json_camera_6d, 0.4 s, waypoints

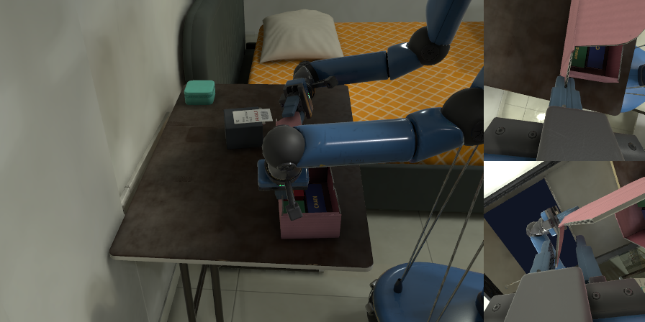R 120 -98 1224, -26 61 -74, 33 78 53, 34. L 85 64 1066, 6 39 92, 100 -3 -5, 2. Camera 828, -4 -82 -57
{"right": {"position": [0.120, -0.098, 1.224], "rotation": [-0.908, 0.102, 0.407, 0.326, 0.783, 0.530], "gripper": 0.034}, "left": {"position": [0.085, 0.064, 1.066], "rotation": [-0.011, -0.922, 0.388, 0.998, -0.032, -0.050], "gripper": 0.002}}

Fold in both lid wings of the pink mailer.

{"right": {"position": [0.119, -0.100, 1.223], "rotation": [-0.908, 0.102, 0.406, 0.325, 0.783, 0.530], "gripper": 0.034}, "left": {"position": [0.085, 0.064, 1.066], "rotation": [-0.011, -0.922, 0.386, 0.998, -0.033, -0.050], "gripper": 0.000}}
